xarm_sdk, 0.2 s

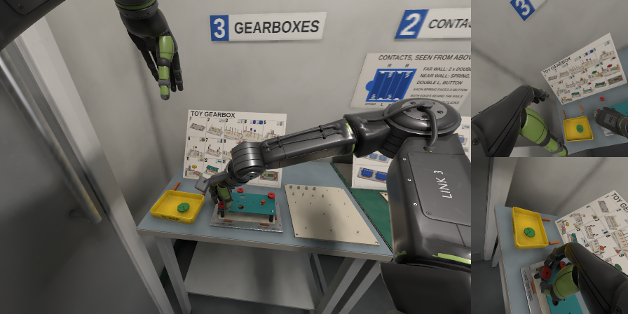R 468 -166 64, -1 -2 -100, 98 19 -2, 31, tips 15 24 124, 24 70 126, 7 70 125, -10 40 65, -22 39 59. L 523 -83 391, -1 0 -100, -94 34 1, 96, tips 15 12 123, 21 -106 124, 4 -106 125, -13 -107 121, -28 -104 102. Base. Camera 104 -41 446, 79 -37 -50, -42 -91 0
right.set_servo_cartesian([468.1, -165.6, 64.2, -178.9, 1.3, 100.8])
right.set_gripper_position(275)
right.move_thumb(14.5, 23.6, 124.5)
right.move_index(24.3, 69.6, 125.6)
right.move_middle(6.6, 69.8, 125.1)
right.move_ring(-9.5, 40.2, 64.9)
right.move_little(-21.7, 39.2, 59.2)
left.set_servo_cartesian([522.5, -83.2, 390.6, 179.5, -0.3, -109.6])
left.set_gripper_position(850)
left.move_thumb(14.7, 12.2, 123.0)
left.move_index(21.4, -106.2, 124.1)
left.move_middle(4.1, -105.9, 125.5)
left.move_ring(-12.8, -107.3, 121.4)
left.move_little(-28.4, -104.2, 102.4)
base.move(0.0, 0.0, 0.0)

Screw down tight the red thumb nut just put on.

right.set_servo_cartesian([468.8, -166.4, 64.0, -178.6, 0.1, 120.4])
right.set_gripper_position(279)
right.move_thumb(14.5, 23.7, 124.5)
right.move_index(24.4, 70.4, 125.7)
right.move_middle(6.7, 69.8, 125.1)
right.move_ring(-9.5, 40.2, 65.6)
right.move_little(-21.5, 39.3, 59.5)
left.set_servo_cartesian([523.0, -82.3, 390.3, 179.5, -0.3, -109.6])
left.move_thumb(14.8, 11.5, 123.4)
left.move_index(21.3, -105.9, 124.2)
left.move_middle(4.1, -106.1, 125.5)
left.move_ring(-12.7, -106.5, 121.4)
left.move_little(-27.9, -103.4, 102.7)
